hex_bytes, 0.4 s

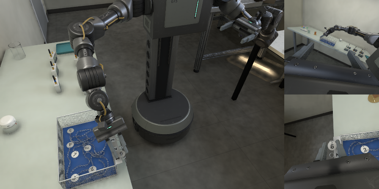R -77 657 384, 38 76 -53, -89 14 -44, 29. L 414 429 851, -84 7 -54, -55 -10 83, 110. Camera 1534, 0 69 72, 100 0 0

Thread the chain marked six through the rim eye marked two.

7FC7F780E800800800C4F800800800800800800000
